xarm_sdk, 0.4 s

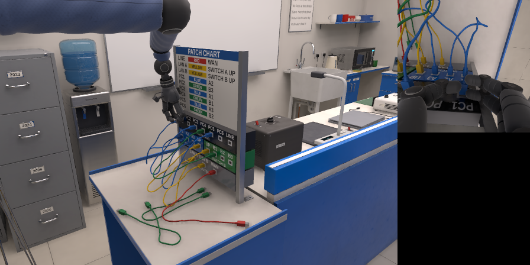R 870 71 1042, 20 -2 -98, 4 100 -1, 7, tips 0 -16 158, 15 11 160, -15 15 161. Base. Camera 182 -1051 1464, 55 76 -34, 80 -59 -2
arm.set_servo_cartesian([869.7, 71.3, 1042.3, -179.4, 11.3, 178.1])
arm.set_gripper_position(37)
arm.move_thumb(0.0, -16.0, 158.0)
arm.move_index(15.2, 11.2, 159.8)
arm.move_middle(-15.2, 15.1, 160.8)
base.move(0.0, 0.0, 0.0)

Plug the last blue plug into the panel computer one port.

arm.set_servo_cartesian([883.2, 69.5, 1043.3, -179.5, 11.5, 178.0])
arm.set_gripper_position(0)
arm.move_thumb(0.0, 2.0, 147.0)
arm.move_index(15.2, -3.0, 151.5)
arm.move_middle(-15.2, -2.7, 150.9)
base.move(0.1, 0.0, 0.0)
